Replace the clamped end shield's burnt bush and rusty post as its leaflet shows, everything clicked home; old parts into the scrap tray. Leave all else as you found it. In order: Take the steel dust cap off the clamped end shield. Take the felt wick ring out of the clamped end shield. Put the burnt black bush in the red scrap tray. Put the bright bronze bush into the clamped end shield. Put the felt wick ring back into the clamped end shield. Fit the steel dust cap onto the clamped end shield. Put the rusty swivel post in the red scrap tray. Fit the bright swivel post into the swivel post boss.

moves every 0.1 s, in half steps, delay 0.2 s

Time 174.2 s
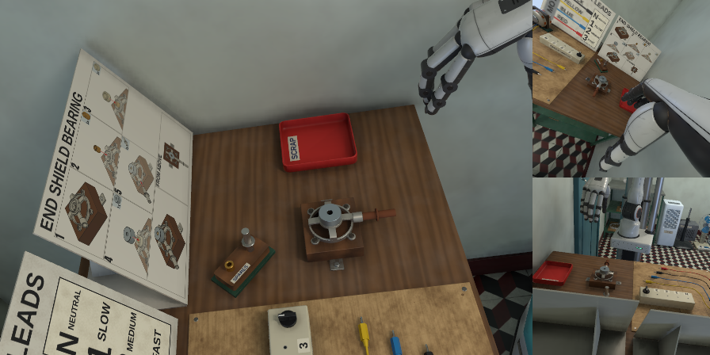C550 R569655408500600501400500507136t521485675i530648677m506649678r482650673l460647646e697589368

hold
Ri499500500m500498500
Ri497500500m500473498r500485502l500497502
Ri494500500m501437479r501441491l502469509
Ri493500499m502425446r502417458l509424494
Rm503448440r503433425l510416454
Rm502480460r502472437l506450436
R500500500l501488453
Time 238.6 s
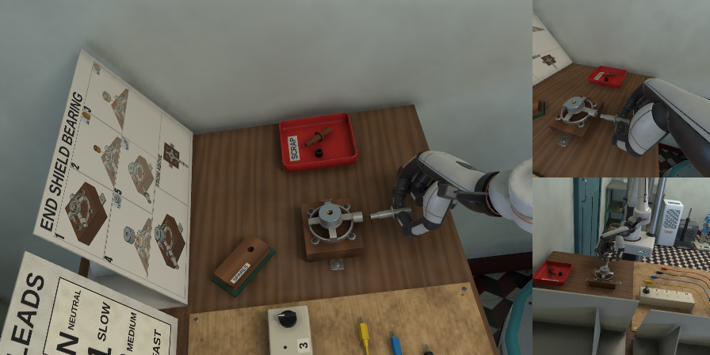C550 R534701388447585500495497600000t524552653i526580656m509564589r485561580l469560572e657590368

R500498500
R501498498
R501498498
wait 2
R499498502500502504500
R499500502500504509500
R497502501499504506500
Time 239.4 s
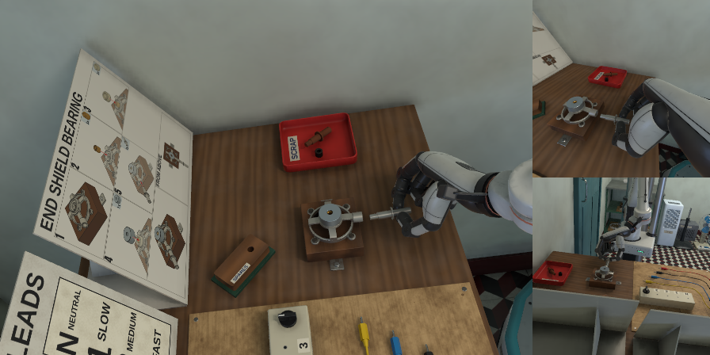C550 R534701387447585500495497600000t524552653i526580656m509564589r485561580l469560572e657590368

R495500502
R490498502
R488498501
R487498500
R487498500
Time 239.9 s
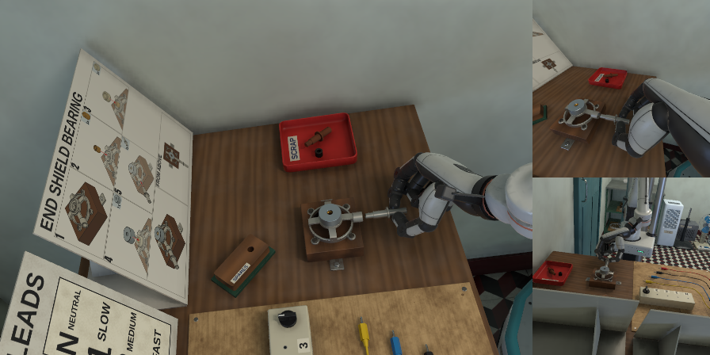C550 R532701388444583501498497600000t524552653i526580656m509564589r485561580l469560572e655590368

R488498501
R488498501
R487498500
R487498500
R488498498
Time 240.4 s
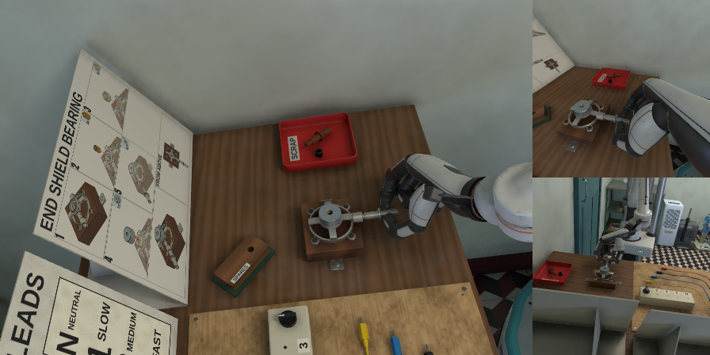C550 R528701387444583501498497600000t524552653i526580656m509564589r485561580l469560572e652591367

R483496498501500503500
hold
R488498498
hold
hold
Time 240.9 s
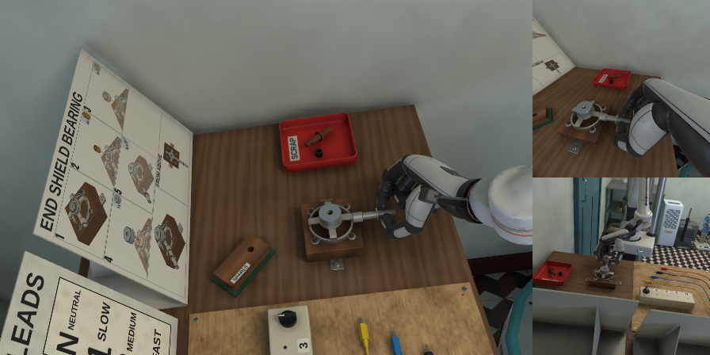C550 R527701388443582502499497600000t522552653i526580656m509564589r485561580l469560572e650591367

R494498499
R498498499
R504498500
R506498501
R506498501
hold
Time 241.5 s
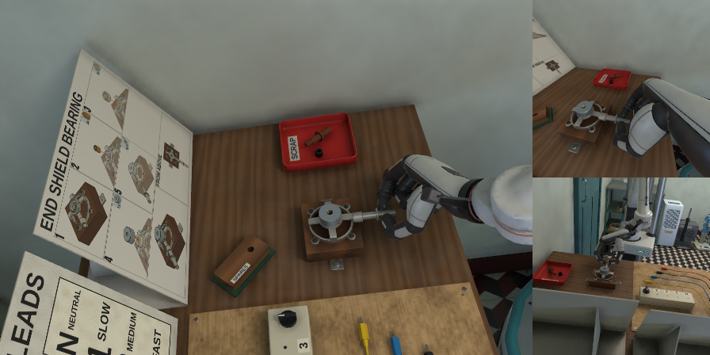C550 R527701387443582501498497600000t523552653i526580656m509564589r485561580l469560572e650591367

hold
Rt501505498i501494497
R504498500498502499500t499500500i500499500
Rt500499500i500501500
R506498501t500499500i500501500
R511490501t501498499i500502499
R515482501502498501500t500497499i500502499
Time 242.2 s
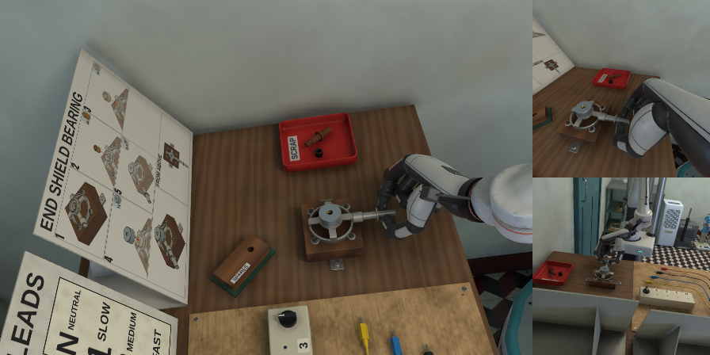C550 R527701387444583501499498600001t523550654i526581657m509564589r485561580l469560572e651591367

R516476500t500491500i499510499m500499506r500498505l501498504
R516474500500500500500t499487502i498514500m500499508l500498504
R515464497t498484506i497517502m500500508r501496506l501497508
R514454494t496485514i497516513m500500509r500499507l500499505
R512432486t498486519i498510518m500499508r500499506l500500504
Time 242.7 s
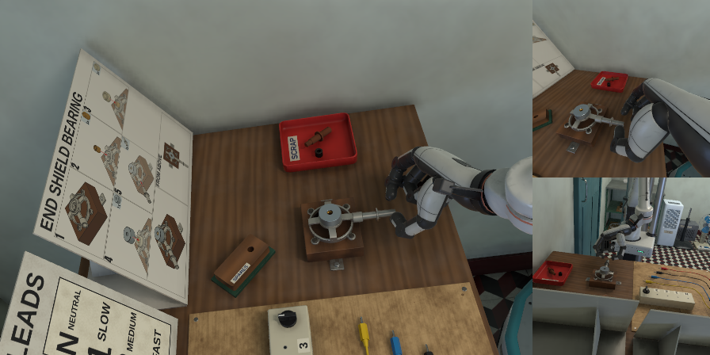C550 R531695387443582501498497600019t523538655i524594656m509562596r485559584l469558576e656590368

R509414480t501493514r500501505l501500502
R503412477t502497506i500504506r500500503l501500502
R500422479t501499501m500500501r500500503l501500502
R500440484i500503501l500500502
R499460488t500501500r500500501l500499501
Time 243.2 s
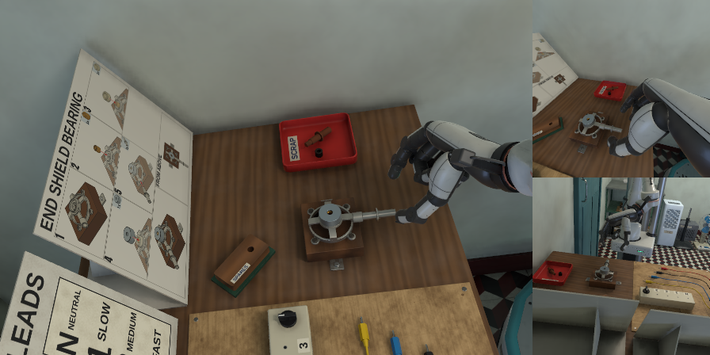C550 R533676382443582501498497600042t522522675i521610675m509562605r486557593l469556582e667588370

R500482496t500499500l501499501
R500494500
hold
hold
hold
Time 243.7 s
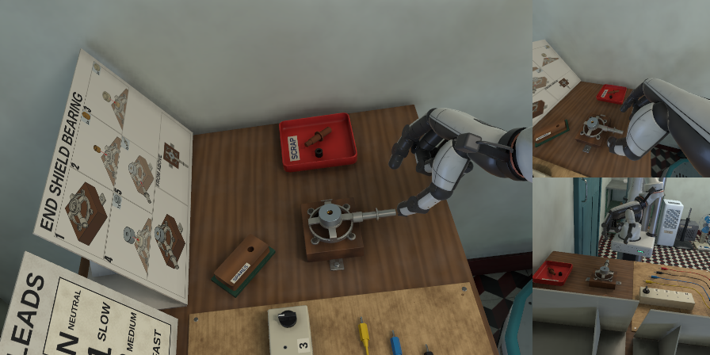C550 R533668380444583501498497600044t522521675i521612676m509562605r486557594l470556584e670588370

hold
hold
hold
hold
hold
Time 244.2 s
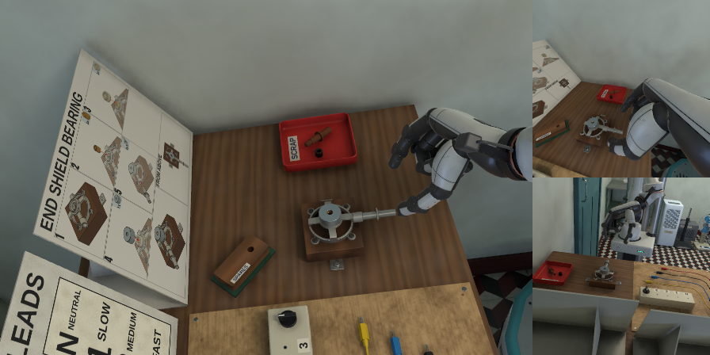C550 R533668380443582501498497600044t522521675i521612676m509562605r486557594l470556584e670588370

done
